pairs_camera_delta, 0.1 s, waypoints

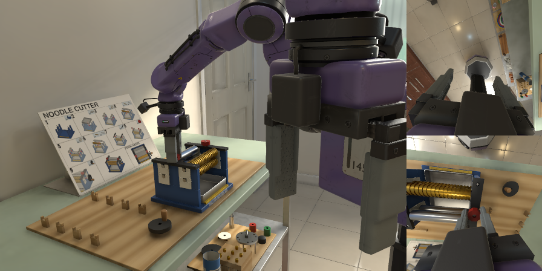R -80 56 939, 4 96 26, -24 26 -94, 28. L 104 60 293, 4 96 26, -46 -21 86, 94. Base. Camera 456, -4 -96 -26

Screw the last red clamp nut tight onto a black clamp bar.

R: position x=+2 y=-1 z=+1 rotation rx=+0.0 ry=-5.5 rz=-1.5 grip=-28 | L: position x=+1 y=+0 z=+0 | base forward=+0 left=+0 turn_left=+0.0
